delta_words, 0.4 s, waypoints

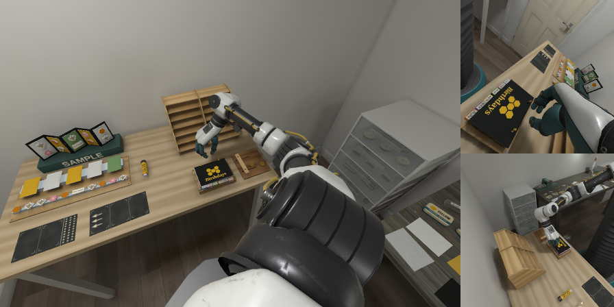R -90 597 537, 0 100 0, -89 0 -46, 13, tips 15 33 124, 23 61 126, 6 61 125, -10 40 66, -21 39 60. Base. Head -55 48. Camera 710, 0 74 67, 100 0 0

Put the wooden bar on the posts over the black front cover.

R left 3 tipaway 0 open 1t499500500i500500500r500500499l500500500 B488486493
